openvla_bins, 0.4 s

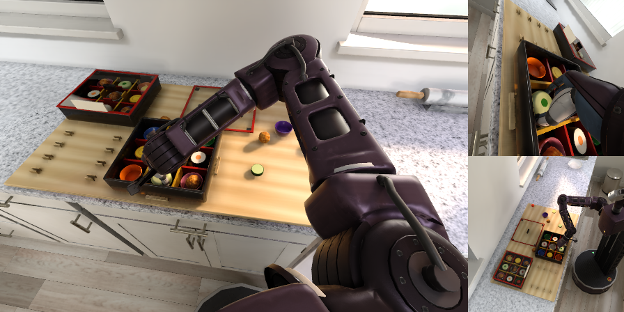R -194 53 546, 0 62 79, -68 -58 46, 31, tips 13 9 105, 13 68 106, 6 37 58, -8 34 51, -18 33 46. Base. Camera 1418, 0 -62 -79

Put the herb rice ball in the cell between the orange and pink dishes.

128 128 129 128 128 128 118 128 121 128 128 135 128 128 128 128 128 128 128 128 128 128 128 128 128
